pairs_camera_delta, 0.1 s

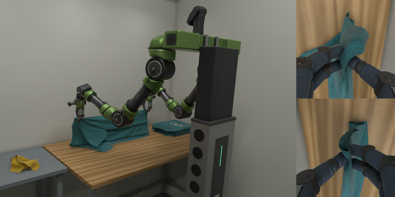R -20 100 2097, -17 95 25, 74 29 -61, 0, tips 0 -4 146, 12 12 146, -12 12 146. L -476 139 1697, -13 95 28, -55 -31 77, 0, tips 0 7 145, 12 -10 147, -12 -10 146. Base. Camera 1449, 5 -99 -16

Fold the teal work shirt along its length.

R: position x=-20 y=-18 z=+22 rotation rx=+1.1 ry=-0.1 rz=+0.9 thumb thumb_x=+0 thumb_y=+32 thumb_z=-22 index index_x=+0 index_y=-25 index_z=-13 middle middle_x=+0 middle_y=-25 middle_z=-12 | L: position x=-18 y=-18 z=+18 rotation rx=+0.9 ry=-0.5 rz=+0.9 grip=-1 thumb thumb_x=+0 thumb_y=-31 thumb_z=-21 index index_x=+0 index_y=+26 index_z=-14 middle middle_x=+0 middle_y=+24 middle_z=-12
